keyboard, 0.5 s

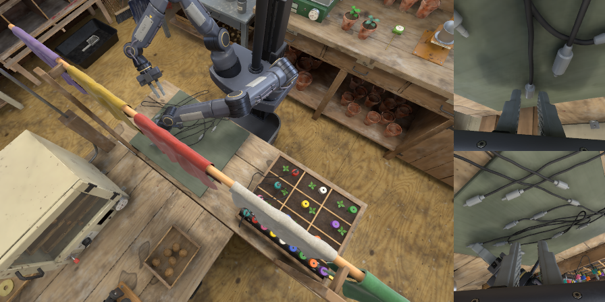R -382 870 672, 37 76 -54, 91 -18 37, 20. L -428 980 460, -61 77 -20, 31 0 -95, 20. Base. Camera 1018, -5 92 38, 100 5 0

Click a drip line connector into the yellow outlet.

L> a2 f8 s1 x20
